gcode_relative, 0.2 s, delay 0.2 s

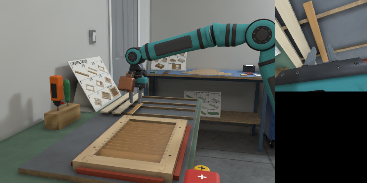R 774 -248 77, 2 -2 -100, -97 23 -2, 33. Camera 662 1038 387, 8 -98 -20, -100 -8 0

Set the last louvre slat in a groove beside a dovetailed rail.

G91 G1 X-0.3 Y0.2 Z0.3
